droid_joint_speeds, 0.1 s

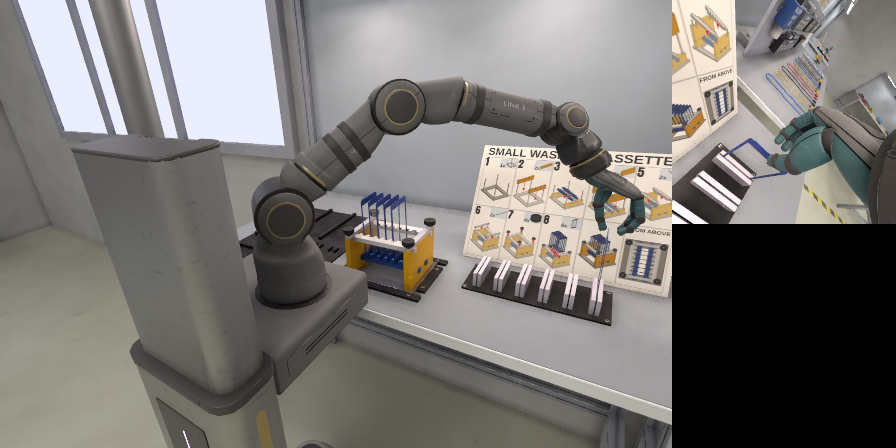R joints 41 47 -11 60 -22 47 54, 422 -491 173, 0 0 -100, 0 -100 0, 15, tips 13 25 105, 18 53 105, 3 53 105. Torso joints 569. Base. Camera -394 -447 502, 74 54 -40, 56 -82 -8

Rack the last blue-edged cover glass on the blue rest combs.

[-0.02, 0.00, -0.02, 0.10, -0.02, -0.09, 0.06, 0.81, 0.000, 0.000, 0.000, 0.000, 0.000, 0.000, 0.000, 0.000, 0.000, 0.000, 0.000, 0.000, 0.00]
